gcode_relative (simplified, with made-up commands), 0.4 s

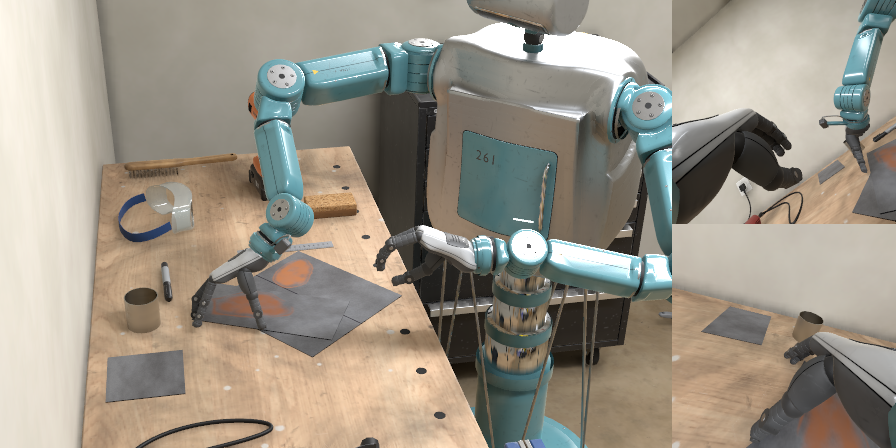R 621 -293 901, 37 23 -90, 49 -87 -2, 96, tips 15 -12 123, 21 106 124, 4 106 125. L 517 -17 1053, 48 -65 -59, -42 42 -80, 30, tips 15 -24 125, 21 -69 125, 4 -69 126. Camera 1736 732 1908, -72 -51 -47, -57 82 0

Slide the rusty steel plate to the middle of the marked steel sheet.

T1 G91 G1 X-26.3 Y3.6 Z-1.2
T2 G91 G1 X0.0 Y0.0 Z0.0 A0.0 B0.0 C0.0 S30.5
